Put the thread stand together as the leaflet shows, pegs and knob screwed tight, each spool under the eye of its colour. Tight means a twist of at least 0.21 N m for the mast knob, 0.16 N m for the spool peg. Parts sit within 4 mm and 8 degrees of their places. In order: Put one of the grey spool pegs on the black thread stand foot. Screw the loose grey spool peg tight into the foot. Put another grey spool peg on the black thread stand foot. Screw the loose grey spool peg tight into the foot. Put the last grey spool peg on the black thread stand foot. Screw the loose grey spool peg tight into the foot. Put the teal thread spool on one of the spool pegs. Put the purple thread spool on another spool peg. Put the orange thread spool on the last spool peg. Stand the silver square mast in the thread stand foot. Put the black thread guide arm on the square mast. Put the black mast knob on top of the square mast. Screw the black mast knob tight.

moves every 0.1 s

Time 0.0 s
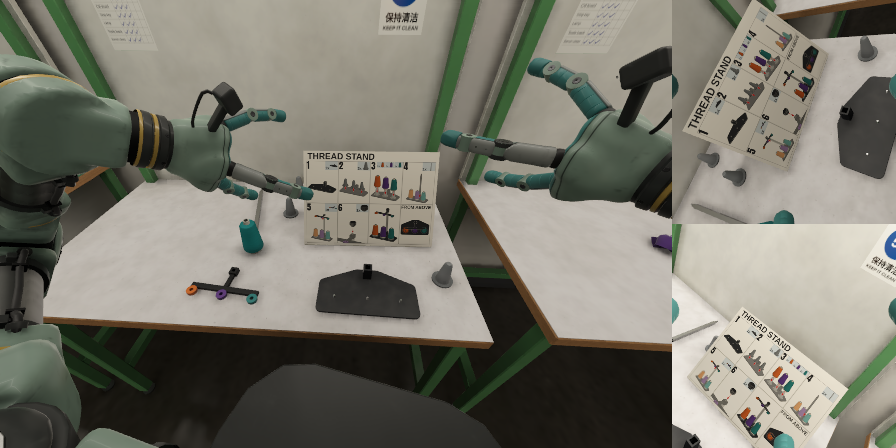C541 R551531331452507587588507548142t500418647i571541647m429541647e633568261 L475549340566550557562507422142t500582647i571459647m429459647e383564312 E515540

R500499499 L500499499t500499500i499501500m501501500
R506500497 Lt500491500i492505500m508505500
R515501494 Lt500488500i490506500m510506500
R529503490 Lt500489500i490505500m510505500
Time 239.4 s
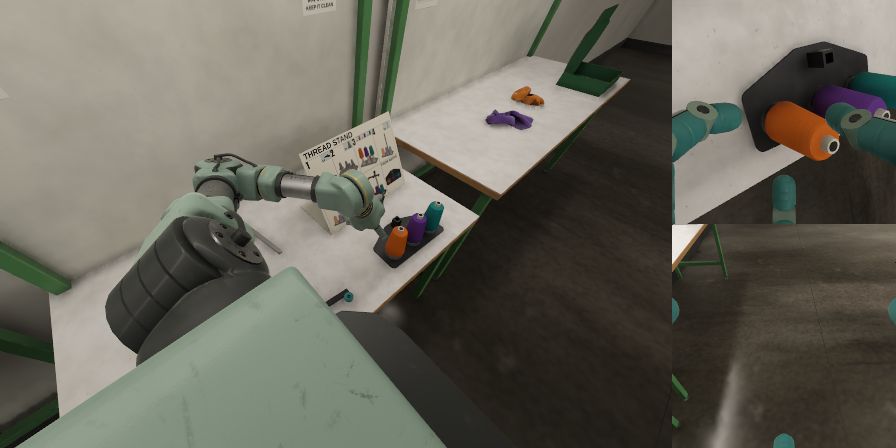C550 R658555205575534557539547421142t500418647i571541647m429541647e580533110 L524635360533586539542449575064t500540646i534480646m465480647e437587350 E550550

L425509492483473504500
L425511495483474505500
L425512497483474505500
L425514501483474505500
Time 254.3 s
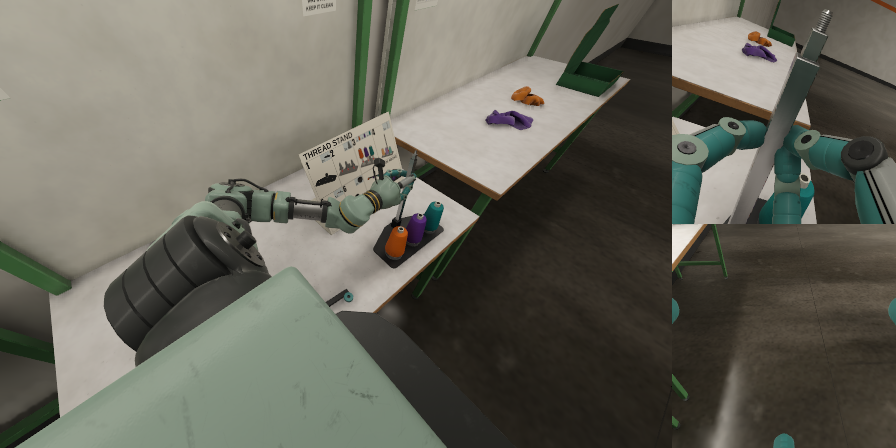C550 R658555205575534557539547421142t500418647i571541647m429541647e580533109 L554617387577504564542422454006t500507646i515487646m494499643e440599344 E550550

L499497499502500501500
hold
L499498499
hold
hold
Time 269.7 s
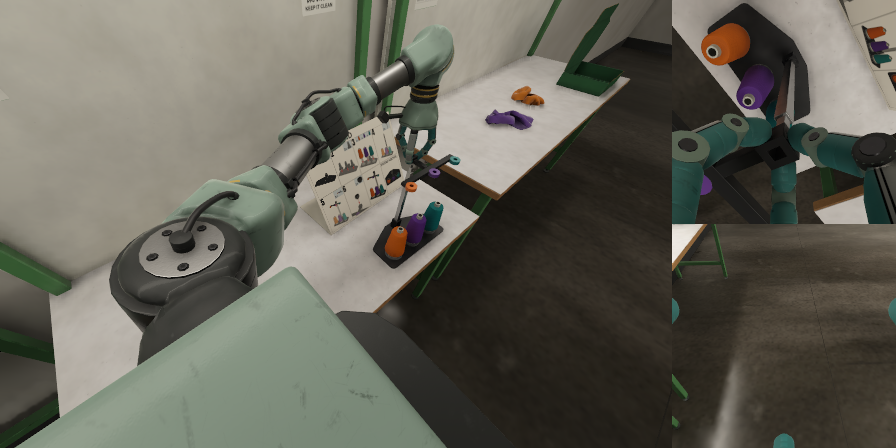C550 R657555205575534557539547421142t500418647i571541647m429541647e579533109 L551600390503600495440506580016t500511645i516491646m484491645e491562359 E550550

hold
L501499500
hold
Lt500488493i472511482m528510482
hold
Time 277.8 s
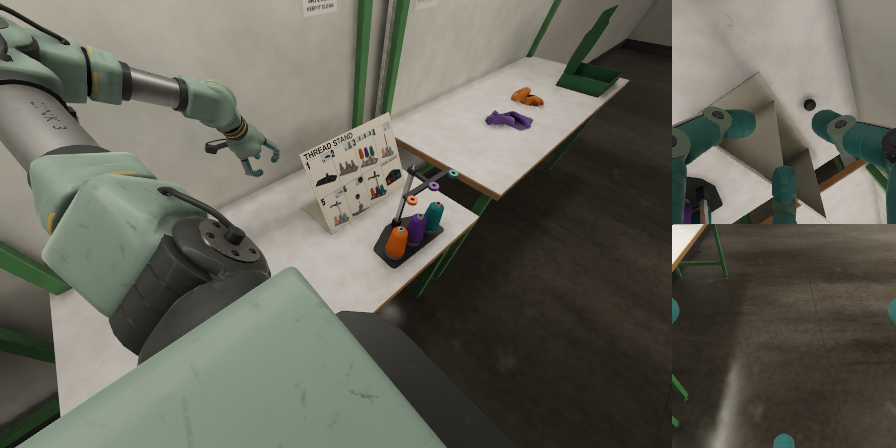C550 R658555206574534557539547421142t500418647i571541647m429541647e581533110 L445612398513591540432479570044t500530646i526485646m474485646e400523327 E550550

L461568503481499502500
L462569503481499502500
L463568502480499502500
L463568502480499502500
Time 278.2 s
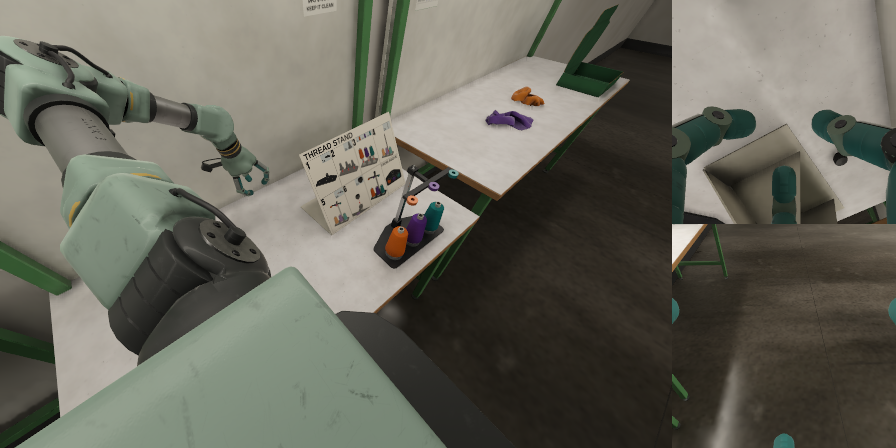C550 R658555205574534557539547421142t500418647i571541647m429541647e581533110 L433634399511597520431493572044t500530646i526485646m474485646e403535334 E550550

L464567502480499502500
L469560502482500502500
L474550502485500502500
L480538501488500502500
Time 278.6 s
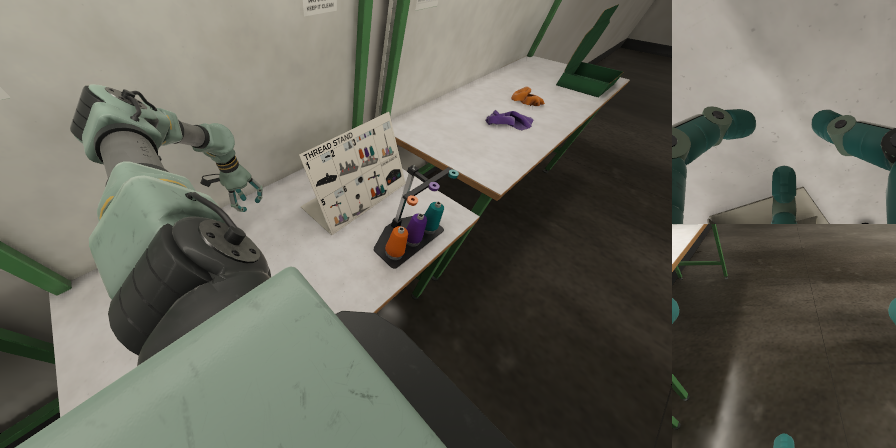C550 R658555206575534557539547421142t500418647i571541647m429541647e581533109 L423653399509600500431506572044t500530646i526485646m474485646e411553343 E550550

L484527500492499502500
L490516500495499501500
hold
L498501499
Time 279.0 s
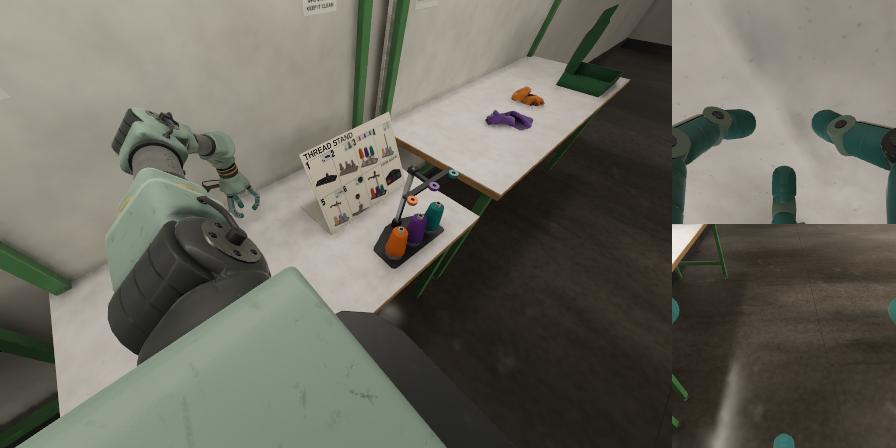C550 R658555205575534557539547421142t500418647i571541647m429541647e581533109 L419661399508599492430511571044t500530646i526485646m474485646e416562346 E550550

hold
hold
hold
hold
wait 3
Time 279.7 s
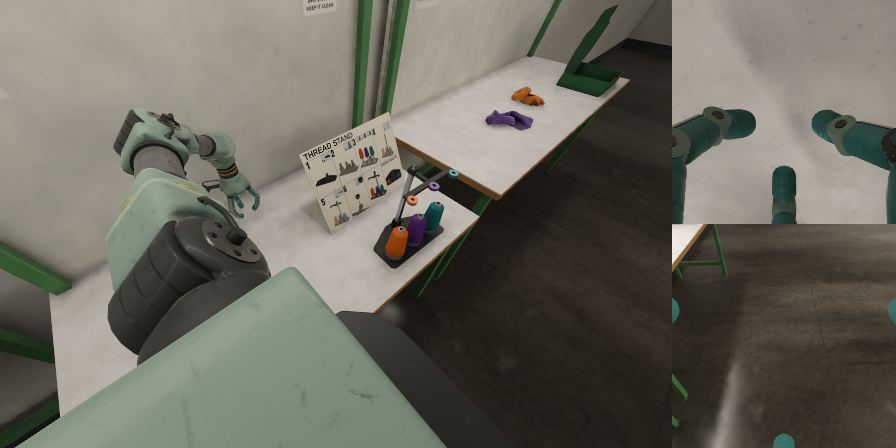C550 R658555205575534557539547421142t500418647i571541647m429541647e581533109 L418661399507599492430511571044t500530646i526485646m474485646e417562346 E550550

hold
B505500500
B513500500
B523500500
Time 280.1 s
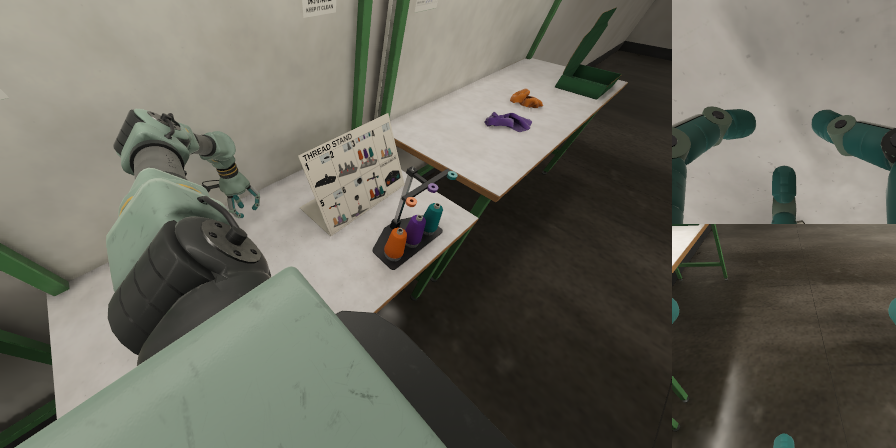C550 R659555206575534557539547421142t500418647i571541647m429541647e583533111 L420661401508599492430511571044t500530646i526485646m474485646e418562348 E550550

L504500502 B531500500
B540500500
B547500500
B553500500
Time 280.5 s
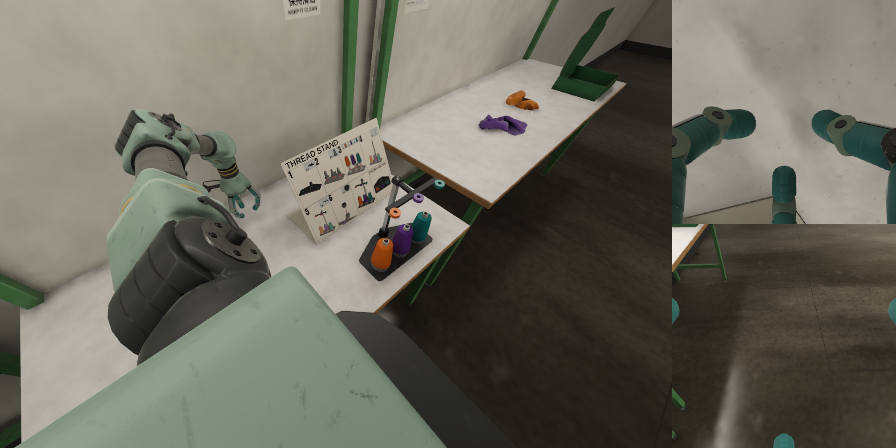C550 R663555212574534558540547421142t500418647i571541647m429541647e586533114 L422661403508599492429511570044t500530646i526485646m474485646e419562349 E550550

B557500500
B560500500
B562501499
B563501499
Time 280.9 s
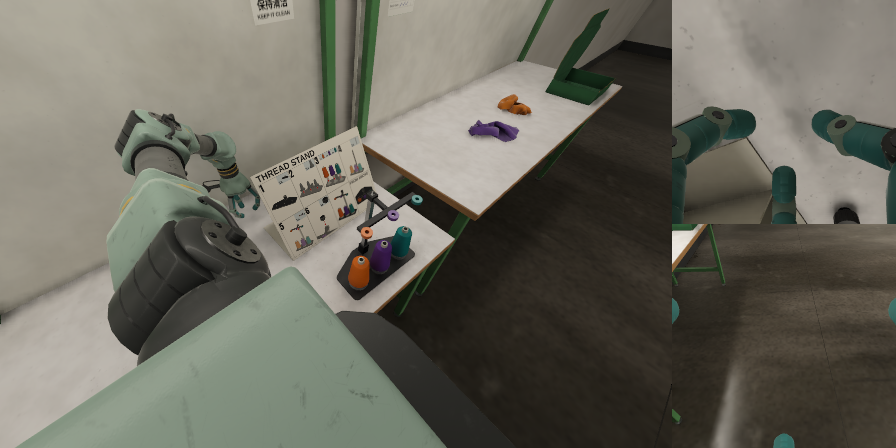C550 R666554216574534557539547421142t500418647i571541647m429541647e587532118 L426660409507599492430511570044t500530646i526485646m474485646e422561354 E550550

B562500500
B560500500
B556500500
B551500500
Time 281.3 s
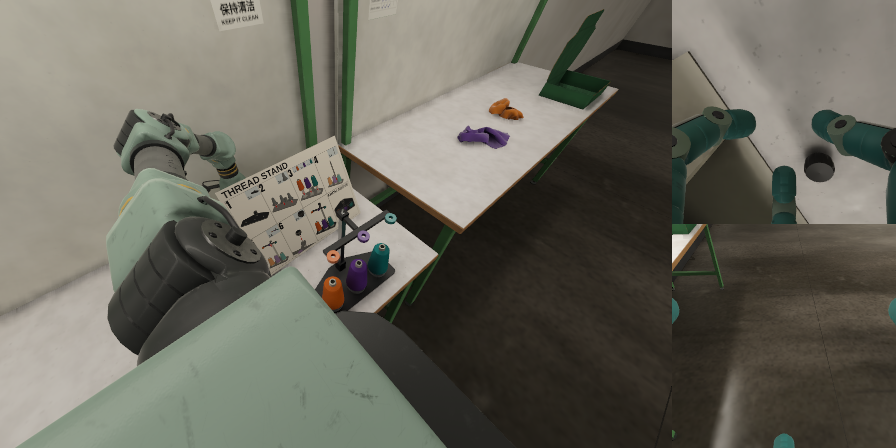C549 R662554213574535557539547421142t500418647i571541647m429541647e583532114 L422660405507599492430511570044t500530646i526485646m474485646e417561350 E550550

B545500500
B538500500
B529500500
B520500500
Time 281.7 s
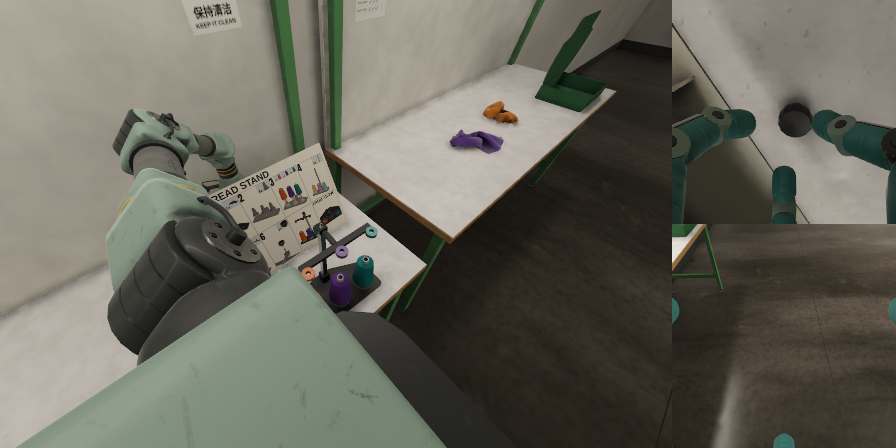C551 R662557213573535558540547421142t500418647i571541647m429541647e584534115 L419663403507599492429511569044t500530646i526485646m474485646e416563349 E550550

B511501500
hold
hold
hold
